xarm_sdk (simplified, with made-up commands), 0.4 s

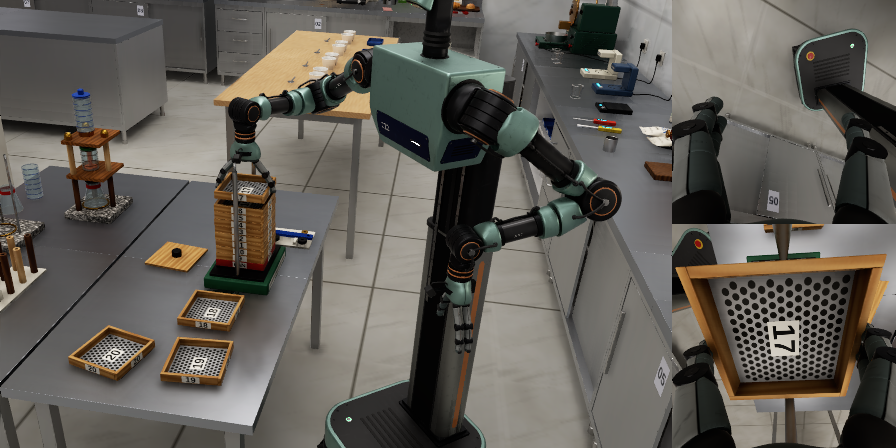R 379 -417 297, 0 0 -100, 79 -61 0, 126, tips 0 -82 141, 12 82 141, -12 82 141. L 123 281 163, 0 0 -100, -27 -96 0, 126, tips 0 75 145, 12 -74 147, -12 -74 147. Base. Camera 1020 1252 1085, -44 -77 -45, -88 48 4
right.set_servo_cartesian([378.8, -417.0, 297.0, 180.0, -0.1, 52.6])
right.set_gripper_position(850)
right.move_thumb(0.0, -82.4, 140.9)
right.move_index(11.5, 82.0, 141.0)
right.move_middle(-11.5, 81.9, 140.9)
left.set_servo_cartesian([123.5, 280.5, 162.6, -179.9, 0.1, -15.8])
left.set_gripper_position(850)
left.move_thumb(0.0, 75.1, 145.4)
left.move_index(11.5, -74.1, 146.5)
left.move_middle(-11.5, -74.1, 146.5)
base.move(0.0, 0.0, 0.0)

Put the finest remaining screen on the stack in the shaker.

right.set_servo_cartesian([379.9, -418.6, 292.1, 180.0, 0.1, 52.4])
right.move_thumb(0.0, -54.8, 150.1)
right.move_index(11.5, 57.9, 149.3)
right.move_middle(-11.5, 57.9, 149.3)
left.set_servo_cartesian([123.3, 280.5, 162.6, -179.8, 0.0, -15.8])
